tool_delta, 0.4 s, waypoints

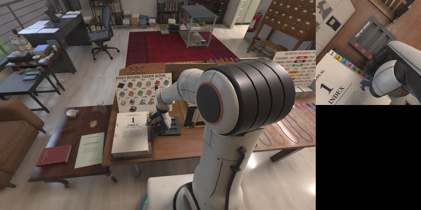R -44 691 470, -67 74 -4, 72 67 17, 23, tips 22 45 177, 30 89 178, 6 89 178, -17 89 173, -39 92 155. Base. Camera 802, 0 73 68, 100 0 0

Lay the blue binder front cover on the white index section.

R509502380476470460499t500500500i500499500m500499500r500501500l500500500
